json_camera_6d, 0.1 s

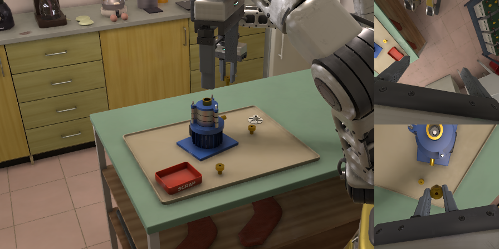R 136 -157 1479, 3 88 48, -86 -23 46, 24. L 55 -95 732, 3 87 49, -37 46 -81, 110. Base. Camera 804, -3 -87 -49
{"right": {"position": [0.136, -0.157, 1.479], "rotation": [-0.510, 0.427, -0.747, -0.860, -0.226, 0.458], "gripper": 0.024}, "left": {"position": [0.055, -0.095, 0.732], "rotation": [0.928, 0.156, -0.337, -0.370, 0.462, -0.806], "gripper": 0.110}, "base": [0.000, 0.000, 0.000]}

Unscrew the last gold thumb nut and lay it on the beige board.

{"right": {"position": [0.173, -0.150, 1.512], "rotation": [-0.652, 0.388, -0.652, -0.758, -0.294, 0.583], "gripper": 0.019}, "left": {"position": [0.055, -0.095, 0.732], "rotation": [0.928, 0.156, -0.337, -0.370, 0.461, -0.806], "gripper": 0.110}, "base": [0.000, 0.000, 0.000]}
